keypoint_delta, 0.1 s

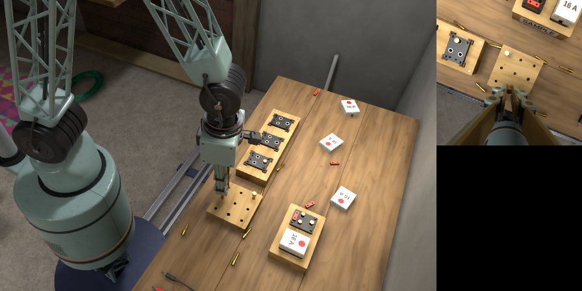R 12 800 554, 0 100 0, -23 0 -97, 10. Base. Camera 886, 0 75 66, 100 0 0

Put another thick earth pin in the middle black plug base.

R506478508498500490502500510
